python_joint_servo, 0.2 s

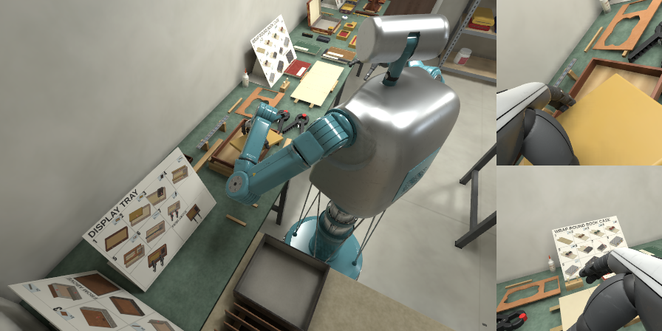R joints -13 48 39 99 105 -66 4, 407 -441 254, 22 78 -58, 98 -18 12, 96, tips 15 -12 123, 21 106 124, 4 106 125. L joints 26 48 -31 136 36 -96 55, 385 219 172, -13 -8 -99, -99 -3 14, 96, tips 16 24 117, 22 -115 119, 4 -115 122. Torso joints 364. Base. Camera -276 758 1011, 52 -39 -76, -59 -80 1
right.servo_j([-0.229, 0.834, 0.681, 1.727, 1.826, -1.145, 0.074])
right.gripper.move(0.096)
right.move_thumb(0.015, -0.012, 0.123)
right.move_index(0.021, 0.106, 0.124)
right.move_middle(0.004, 0.106, 0.125)
left.servo_j([0.459, 0.836, -0.540, 2.375, 0.630, -1.671, 0.968])
left.gripper.move(0.096)
left.move_thumb(0.016, 0.024, 0.117)
left.move_index(0.022, -0.115, 0.119)
left.move_middle(0.004, -0.115, 0.122)
torso.move(0.364)
base.move(0.000, 0.000, 0.000)

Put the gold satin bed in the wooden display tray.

right.servo_j([-0.229, 0.835, 0.679, 1.728, 1.825, -1.145, 0.076])
left.servo_j([0.457, 0.838, -0.537, 2.375, 0.631, -1.667, 0.968])
left.move_thumb(0.014, 0.021, 0.118)
left.move_index(0.021, -0.102, 0.123)
left.move_middle(0.004, -0.102, 0.124)
base.move(-0.001, -0.001, -0.006)
